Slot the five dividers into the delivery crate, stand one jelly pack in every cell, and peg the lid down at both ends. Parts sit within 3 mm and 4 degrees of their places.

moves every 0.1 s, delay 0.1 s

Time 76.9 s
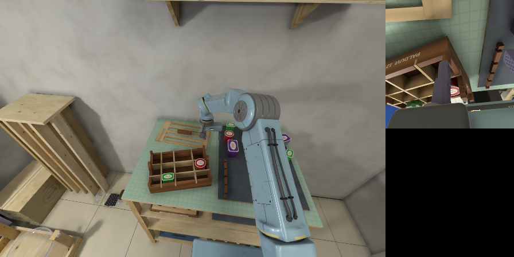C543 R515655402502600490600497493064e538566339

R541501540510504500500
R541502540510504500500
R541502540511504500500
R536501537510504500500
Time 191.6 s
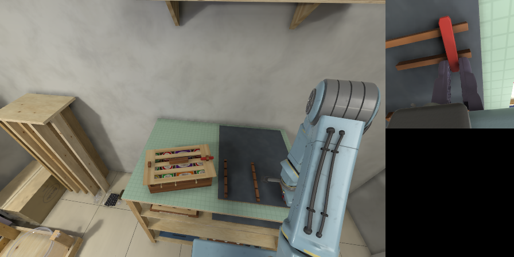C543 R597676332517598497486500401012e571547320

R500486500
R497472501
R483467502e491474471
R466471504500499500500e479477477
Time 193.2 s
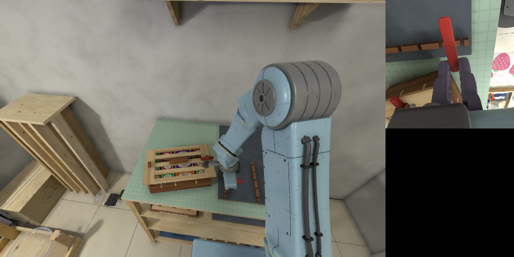C543 R531656340518598499496500400011e533533306

R446495507500497501500
R447495507500497501500
R447495507500497500500
R445496507500497500500
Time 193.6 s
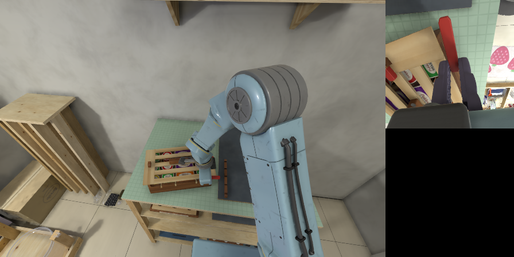C543 R508654344517598500500500400011e522535306

R446496507e478511505
R447495507500498500500
R447495507500497500500
R446495507500497501500
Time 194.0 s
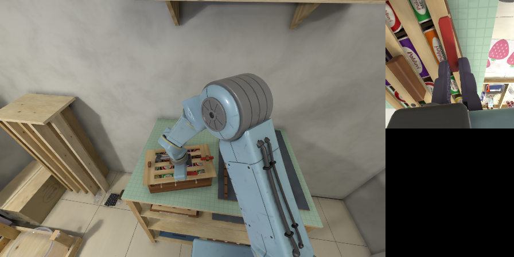C543 R484651347518598500503500400011e511540308

R446495507500497501500
R446496507500497500500
R446496507501497500500
R447495507e474523505
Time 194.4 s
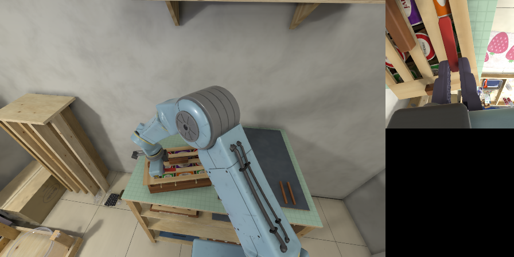C543 R461649350517598501508499400011e500547309

R446495507500498500500
R447497507500497500500
R454500506
R464502505501498501500
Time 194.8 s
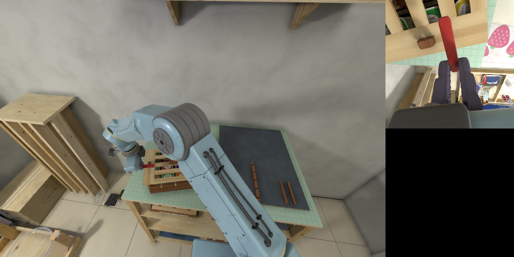C543 R438647353518598502511500401011e487559311

R479507503
R493509501500499500500
R499506501
hold
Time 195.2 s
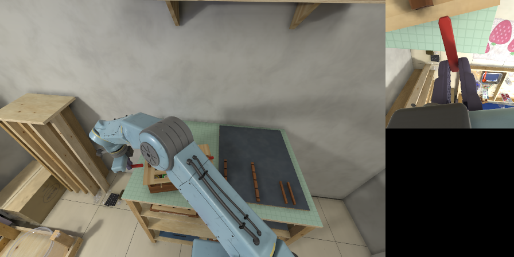C543 R428649354517598502513500401011e480567311

hold
hold
R500508507
R501515515500501500500
R501518516
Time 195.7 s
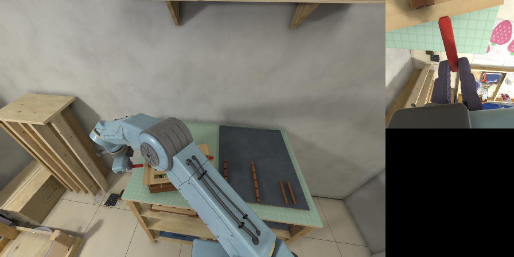C543 R427651355517599502513500401011e480568312

R502515512
R504511506
R506508503
R508504501
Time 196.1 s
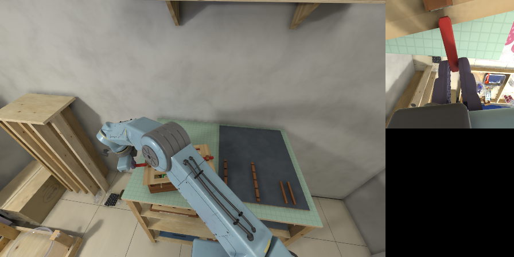C543 R429657361517598502512500401011e479574315

R509501501
R513500502
R517500502
R519499503
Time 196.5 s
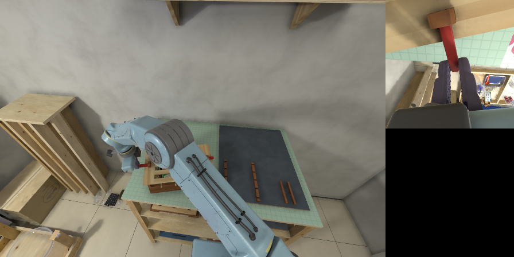C543 R433659361517598502512500401011e482572316

R517500503
R511500502
hold
hold
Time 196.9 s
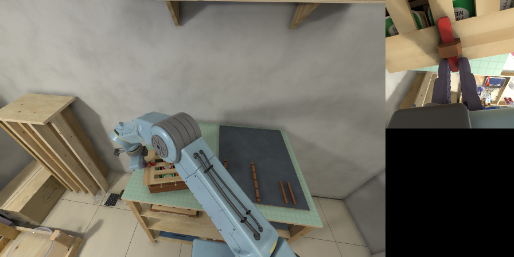C543 R440658362517598502512500401011e485568317

hold
R500500500500500500519
hold
hold
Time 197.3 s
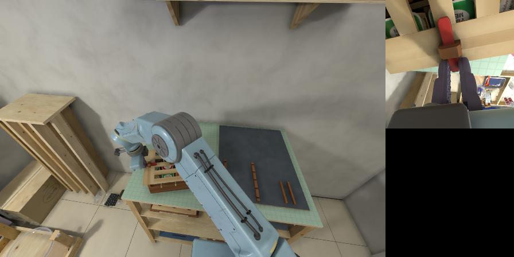C543 R440658362517598502512500401014e486568317

hold
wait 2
R500499500
R500498501
R499491502
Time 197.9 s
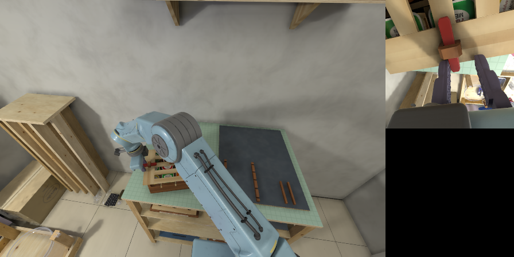C543 R440658362517598502512500401030e486568317

R499481501
R497474493e505486493
R491471480e503482487
R488474474
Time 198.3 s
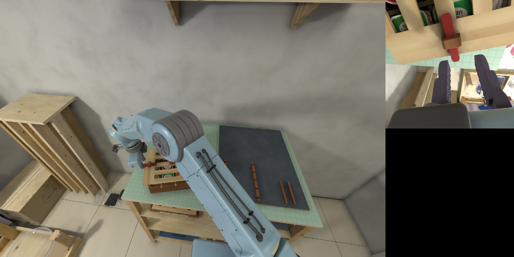C543 R439651362517599502512500401030e487564315

R489480476
R492487482
R495492488500499500500
R497495494
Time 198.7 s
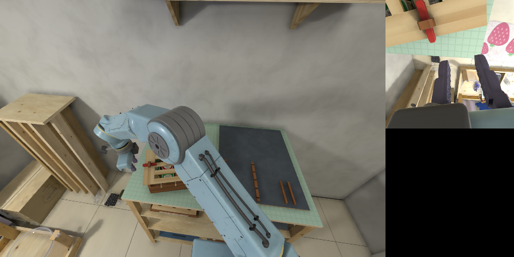C543 R435642352517598502512500401030e486558309

hold
hold
hold
hold
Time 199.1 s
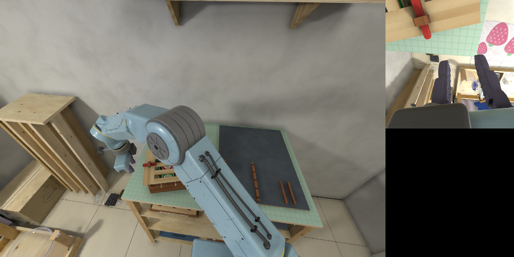C543 R434641350517599503513500401030e486557308

hold
hold
hold
hold
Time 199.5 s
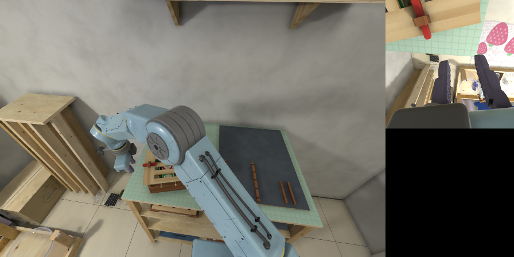C543 R434641350517599503513500401030e486557308

hold
hold
hold
hold
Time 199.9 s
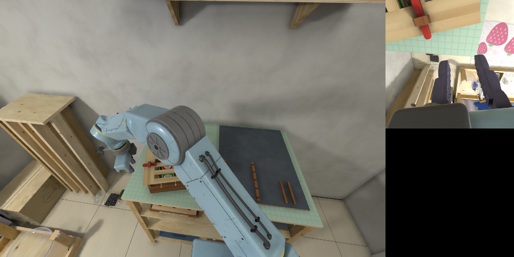C543 R434641350517599503513500401030e486557308

done
